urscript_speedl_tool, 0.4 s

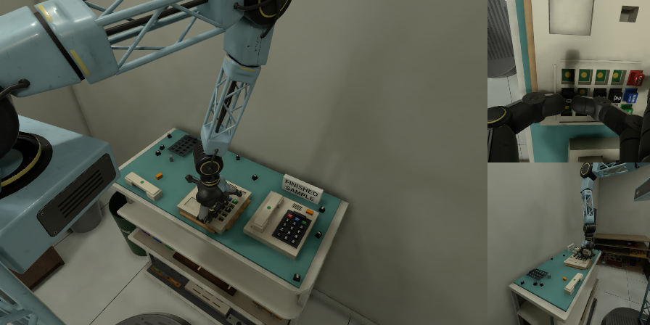R -78 843 649, 3 100 6, 53 -7 85, 6, tips 0 -16 158, 30 114 166, 0 13 160, -30 115 164. Base. Camera 896, 2 68 74, 100 -3 0

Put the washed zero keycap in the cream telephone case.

speedl(in_tool([0.000, 0.001, 0.004, 0.00, 0.00, 0.00]), a=5)
rq_move(250)
set_thumb([0.000, -0.001, 0.003])
set_index([0.000, -0.006, 0.008])
set_middle([0.000, 0.005, 0.001])
set_ring([0.000, 0.000, 0.000])
set_base([0.000, 0.000, 0.000])
